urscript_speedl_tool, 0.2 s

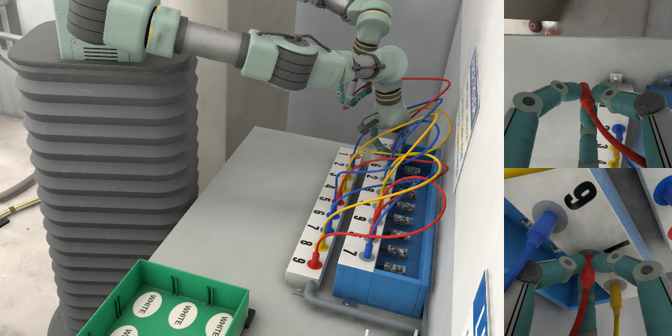R 375 630 1138, 25 96 7, -10 -4 99, 7, tips 0 -11 145, 10 7 144, -11 4 145. L 285 578 1318, -12 98 13, 98 9 19, 12, tips 0 13 146, 13 -8 147, -12 -6 146. Base. Camera 730, 2 52 85, 100 -4 0

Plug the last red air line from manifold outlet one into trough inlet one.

speedl(in_tool([0.001, 0.001, -0.002, 0.00, 0.00, 0.00]), a=5) # right
rq_move(234) # right
set_thumb([0.000, 0.000, 0.000]) # right
set_index([0.000, 0.000, 0.000]) # right
set_middle([0.000, 0.000, 0.000]) # right
speedl(in_tool([0.000, 0.000, 0.000, 0.00, 0.00, 0.00]), a=5) # left
rq_move(241) # left
set_thumb([0.000, 0.000, 0.000]) # left
set_index([0.000, 0.000, 0.000]) # left
set_middle([0.000, 0.000, 0.000]) # left
set_base([0.000, 0.000, 0.00])
